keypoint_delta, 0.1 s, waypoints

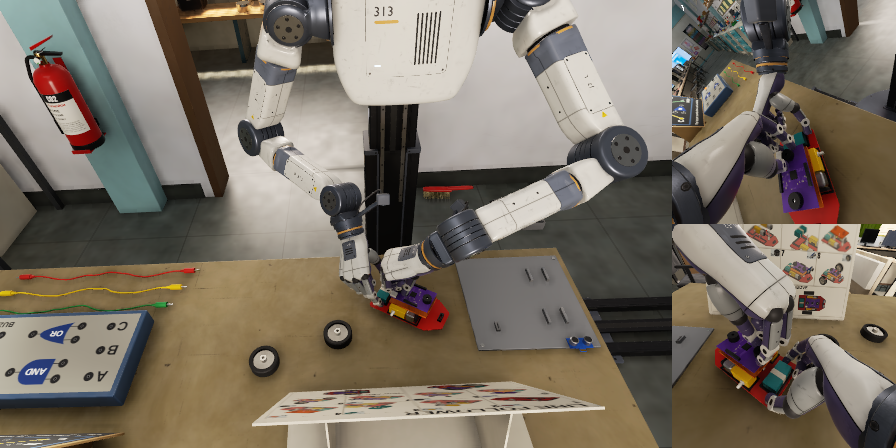R 54 747 551, 51 84 -17, -28 -2 -96, 34, tips 20 14 124, 16 82 125, 6 44 73, -10 40 65, -22 40 58. L 92 703 529, 1 100 0, 94 -1 -35, 0, tips 2 -36 125, 27 -57 126, 6 -45 74, -10 -41 66, -22 -39 60. Base. Camera 771, -5 70 72, 100 7 0

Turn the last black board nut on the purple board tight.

R501508500495502500497503509t495501500i499497500m500500499r500500500l500500500 L498500498507500500498500503t499502500i502497500m500500500r500500499l500500500 B500501500
